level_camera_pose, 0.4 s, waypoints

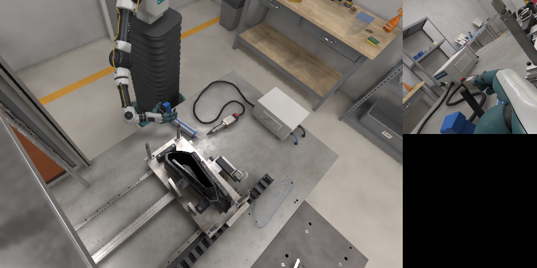R -79 1050 775, 63 15 76, 78 -12 -62, 96, tips 15 -17 121, 21 110 122, 4 111 123, -13 111 120, -27 102 103. Base. Camera 1182, 10 86 50, 99 -11 0
R480763444563515576578488438096t500500500i500500500m500500500r500500500l500500500 B500500500

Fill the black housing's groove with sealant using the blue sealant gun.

R481763446562513577579491439096t500497498i500502498m500502498r500503498l499510494
